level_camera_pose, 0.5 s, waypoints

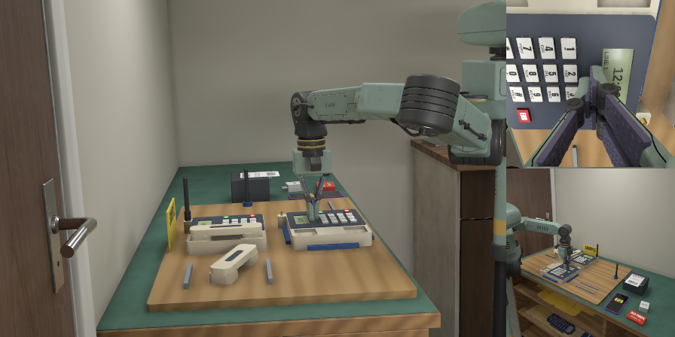R 121 373 1445, 0 100 0, -100 0 -2, 0. Base. Camera 436, -1 18 98, 100 5 0
R530593611500600500400500498000 B500500500

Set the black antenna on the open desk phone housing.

R527575617500600500400500498028
